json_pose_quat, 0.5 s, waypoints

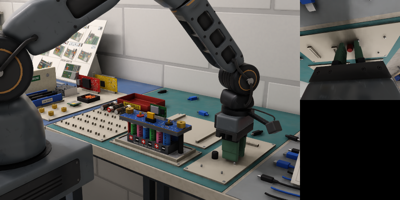R 485 -272 823, 0 1 -100, -100 3 0, 24. Base. Camera -319 -603 1213, 78 56 -29, 58 -81 -1
{"arm": {"position": [0.485, -0.272, 0.823], "rotation": [0.001, -0.695, 0.719, 0.003], "gripper": 0.024}, "base": [0.000, 0.000, 0.000]}

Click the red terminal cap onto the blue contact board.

{"arm": {"position": [0.485, -0.272, 0.824], "rotation": [0.001, -0.695, 0.719, 0.002], "gripper": 0.000}}
